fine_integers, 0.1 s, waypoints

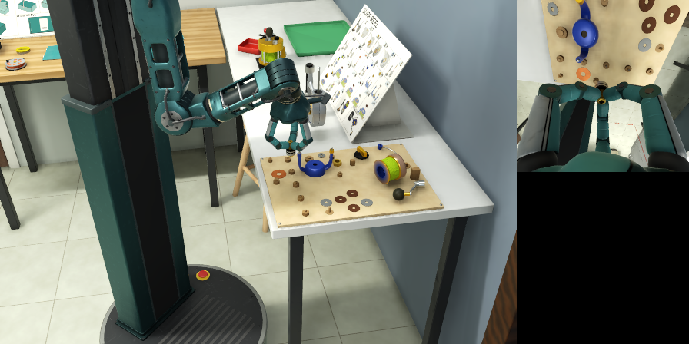R 284 185 127, 1 4 -100, 36 -93 -4, 7, tips 0 -13 136, 8 5 136, -11 6 136. Base. Camera 910 -818 883, -48 66 -57, 82 57 -3
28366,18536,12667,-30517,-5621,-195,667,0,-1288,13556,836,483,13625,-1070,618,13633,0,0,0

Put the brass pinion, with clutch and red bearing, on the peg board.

29863,12878,6667,-30830,-6067,-94,0,0,-475,12972,-564,-117,12626,430,-82,12433,6,0,-6
